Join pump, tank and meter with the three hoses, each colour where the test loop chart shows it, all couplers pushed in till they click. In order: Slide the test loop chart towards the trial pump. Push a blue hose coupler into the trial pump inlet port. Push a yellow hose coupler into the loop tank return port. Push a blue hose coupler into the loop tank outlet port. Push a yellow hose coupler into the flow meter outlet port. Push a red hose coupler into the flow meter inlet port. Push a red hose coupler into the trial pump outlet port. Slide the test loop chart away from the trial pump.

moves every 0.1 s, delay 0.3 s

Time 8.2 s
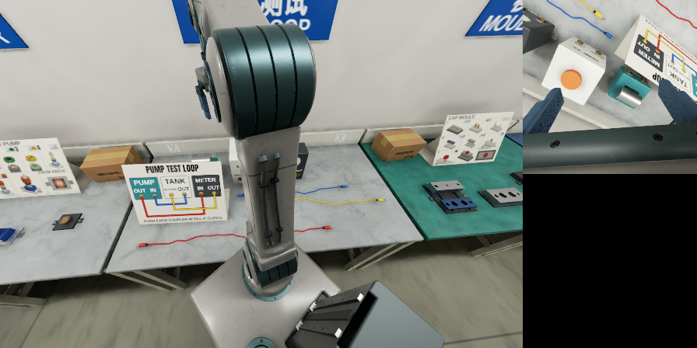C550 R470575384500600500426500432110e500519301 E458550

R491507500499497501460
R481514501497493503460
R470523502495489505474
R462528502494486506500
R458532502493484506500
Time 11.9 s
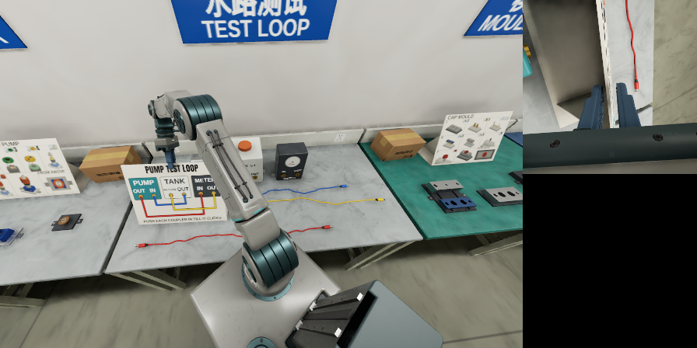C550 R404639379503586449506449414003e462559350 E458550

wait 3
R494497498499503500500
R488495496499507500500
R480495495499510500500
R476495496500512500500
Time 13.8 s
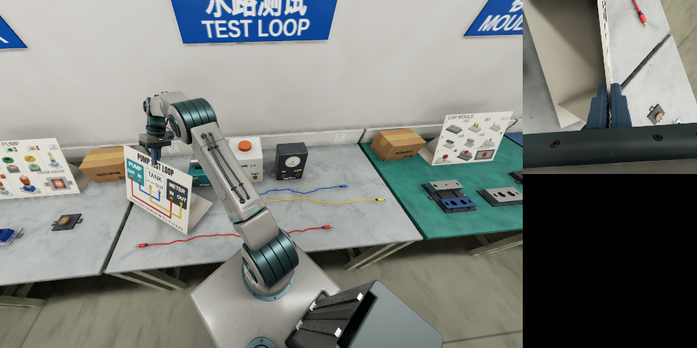C550 R385638384474586456456449426003e460560349 E458550

R502499503499515500500
R502498504499514500500
R499498505499514500500
R496500506500515500500
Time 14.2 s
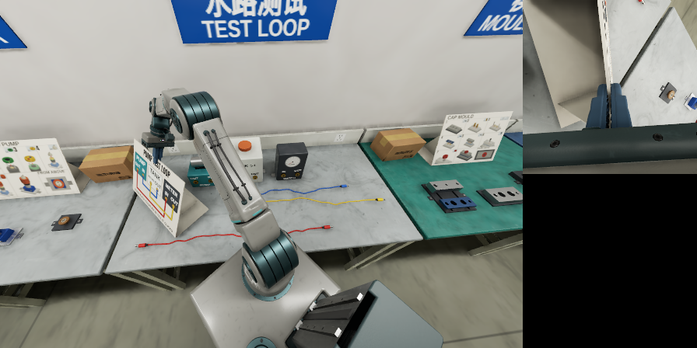C550 R386638385465586463441449437003e463555346 E458550

R491499508500515500500
R488498509499514501500
R485499511499514501500
R484500512500514501500
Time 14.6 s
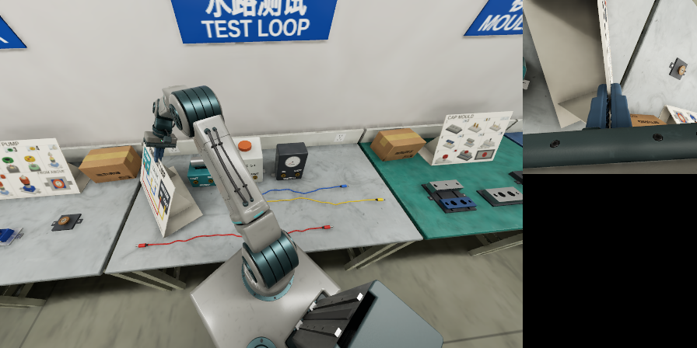C550 R385638388459586471429450451003e463552344 E458550

R483500510500513500500
R486501509500511500500
R489502507499508501500
R492503506500505501500
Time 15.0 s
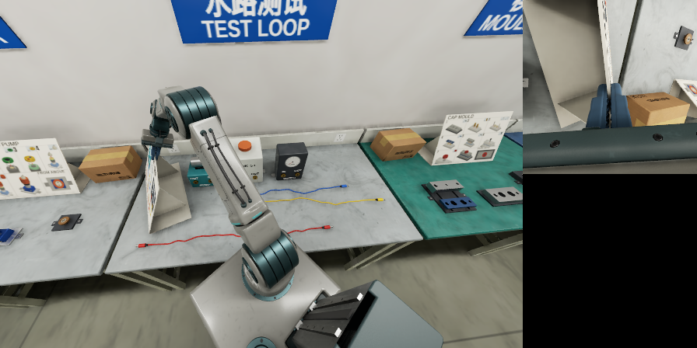C550 R378638392453586480421449467003e460553343 E458550

hold
R499499501500501501500
hold
hold
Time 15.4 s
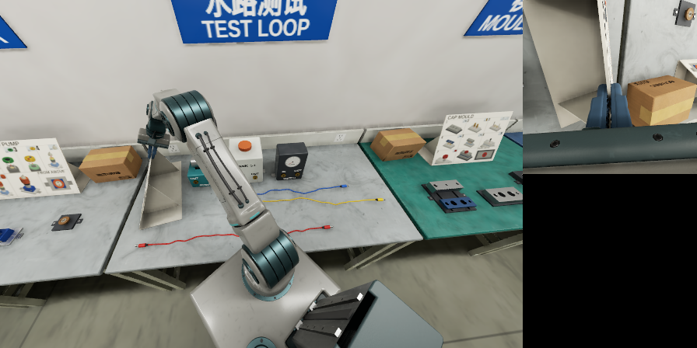C550 R374639395452586485417449475003e458555343 E458550

R500499500
hold
R500500500500500500533
R500501500
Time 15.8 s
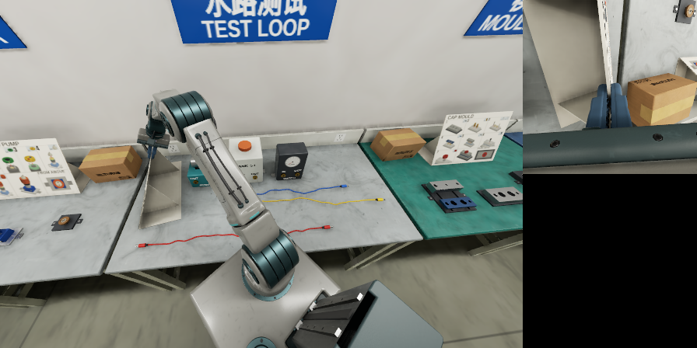C550 R374639395451586485418449476003e458555343 E458550

R503496501
R509487502
R515476503
R520472503501499500500
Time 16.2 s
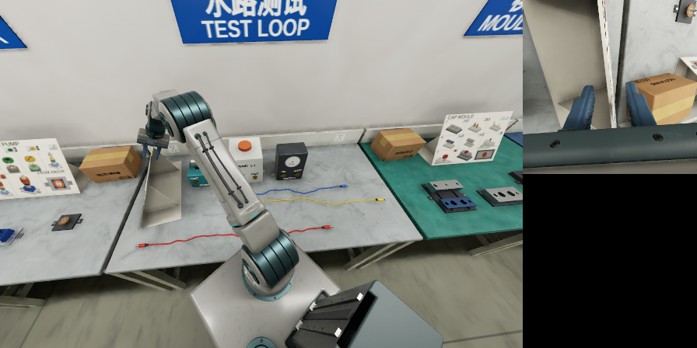C550 R374639395451586485417449475036e458555343 E458550

R525478501501497499500
R532491497502493497500
R537504492504488496500
R541514489505485495500
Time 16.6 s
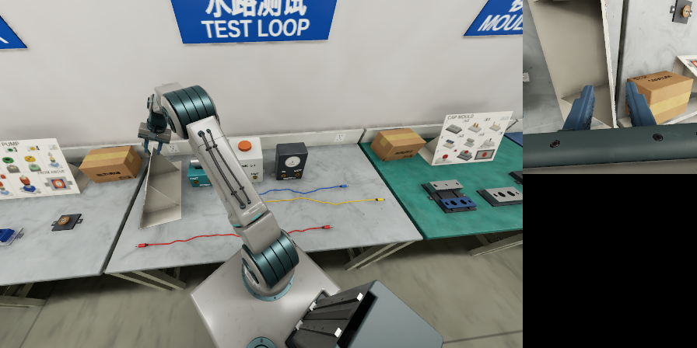C550 R380630396451586486418449474036e464549341 E458550

R543521486506484495500
R543525486507483495500
R543526485507482496500
R542526485507482496500
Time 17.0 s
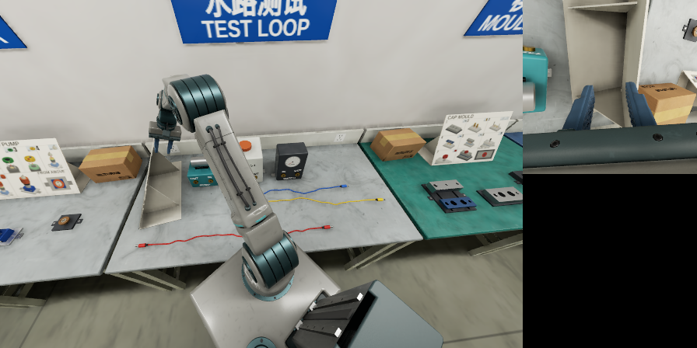C550 R398634392460590483422457455036e470543339 E458550

R542527486507483496500
R541526486508483497500
R541526486508483498500
R540526486508483498500
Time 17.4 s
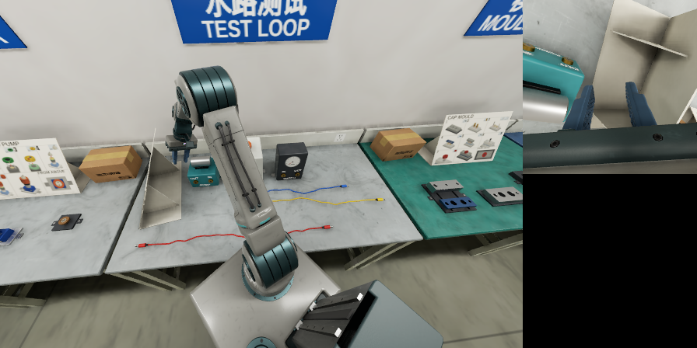C550 R413643387468593483432465435036e476539337 E458550

R540527487508483499500
R539527487508482500500
R540526488508482500500
R539525489508483500500
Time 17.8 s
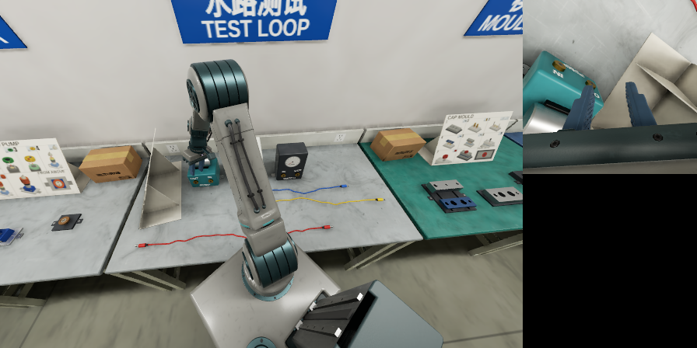C550 R430654381474596487449475418036e483537337 E458550

R539526491507483501516
R539526493507483502500
R540526497507483502500
R539526500507483503500
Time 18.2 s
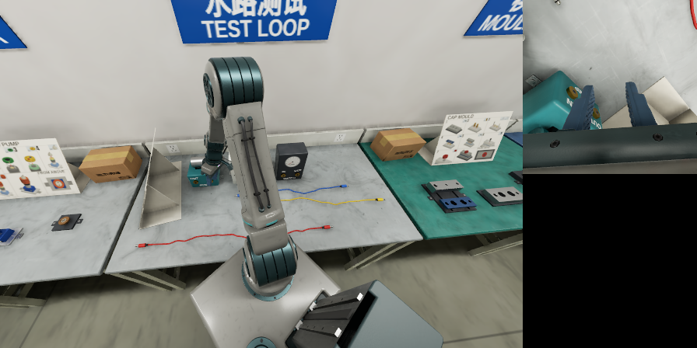C550 R446665377475597492472485405036e491537340 E458550

R536524505506484503500
R534521508505486503500
R528517510504489503500
R522514510503491503500
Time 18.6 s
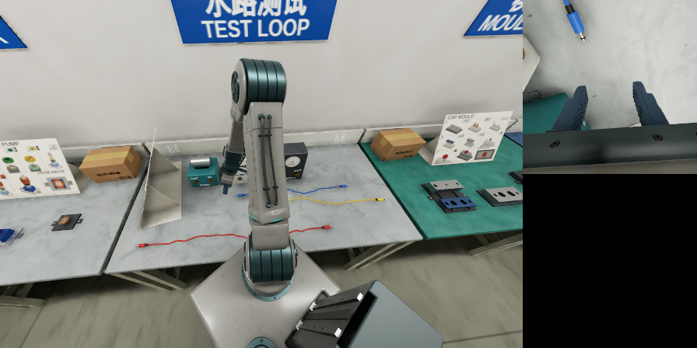C550 R462675376473596495496494400052e505541348 E458550

R514509507502494502500
R507504503
hold
R500500500
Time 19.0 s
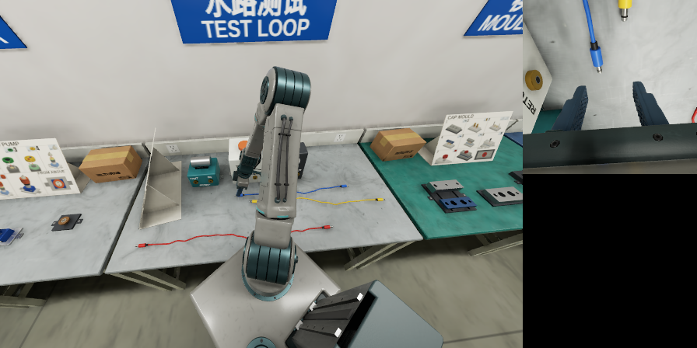C550 R472682380470595496512499401052e517547353 E458550

hold
R500506501
R500518502
R500527503
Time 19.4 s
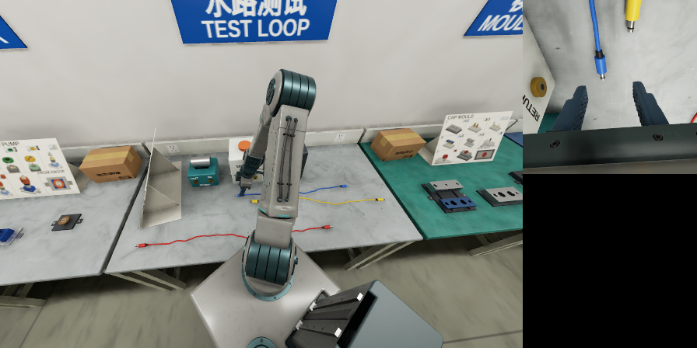C550 R473683380469595496512500401052e517548353 E458550

R500530503
R499528502
R498524501500501499500
R497519501
